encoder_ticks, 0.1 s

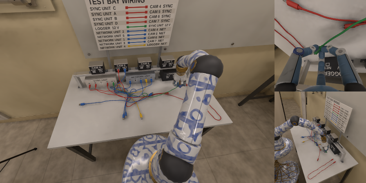R joints 32 45 13 83 -26 44 -45, 582 -272 871, 11 -22 -97, 78 63 -5, 6, tips 0 -13 146, 8 7 144, -4 8 144. Torso joints 504. Base. Head -8 50. Camera 17 140 1524, 64 -9 -77, -14 -99 0
2417,2555,2198,2997,1748,2554,1533,6,0,-13,146,8,7,144,-4,8,144,504,0,0,2048,1957,2616

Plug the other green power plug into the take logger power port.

2443,2586,2237,2956,1731,2547,1414,9,0,9,134,-11,-6,129,14,-8,128,504,0,0,2048,1957,2616
